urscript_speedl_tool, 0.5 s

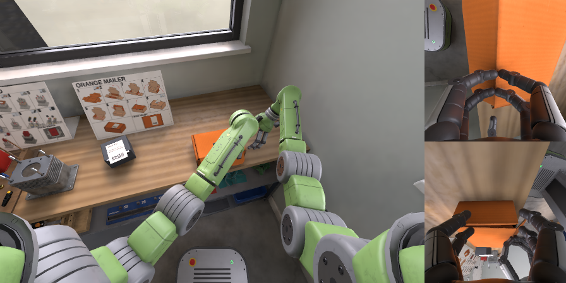R 176 618 498, -49 87 -12, 25 0 -97, 84, tips 18 -50 147, 18 50 147, -18 53 147, -18 -49 147. L 82 621 422, -7 97 24, -24 -25 94, 0, tips 18 12 140, 18 -4 136, -18 -8 138, -18 6 138. Base. Head 0 52. Camera 1560, 0 79 61, 100 0 0

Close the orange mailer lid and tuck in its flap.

speedl(in_tool([-0.002, 0.003, -0.002, 0.00, 0.00, 0.00]), a=5) # right
rq_move(85) # right
set_thumb([0.000, 0.000, 0.000]) # right
set_index([0.000, 0.000, 0.000]) # right
set_middle([0.000, 0.000, 0.000]) # right
set_ring([0.000, 0.000, 0.000]) # right
speedl(in_tool([0.001, -0.010, 0.023, 0.00, -0.01, 0.00]), a=5) # left
rq_move(140) # left
set_thumb([0.000, 0.000, -0.002]) # left
set_index([0.000, 0.006, 0.000]) # left
set_middle([0.000, 0.003, 0.001]) # left
set_ring([0.000, 0.016, 0.000]) # left
set_base([-0.001, 0.000, -0.001])
set_head([0.00, 0.00])
